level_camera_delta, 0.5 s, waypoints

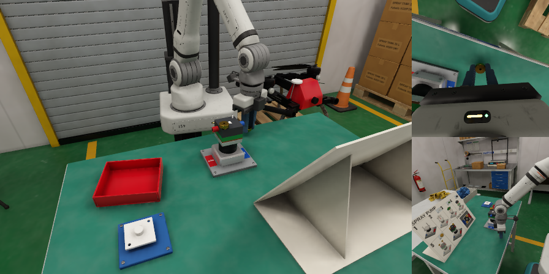R 129 413 676, 0 100 0, 74 0 67, 22. Camera 445, -1 55 83, 100 3 0

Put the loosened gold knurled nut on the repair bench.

R499516499500502500516
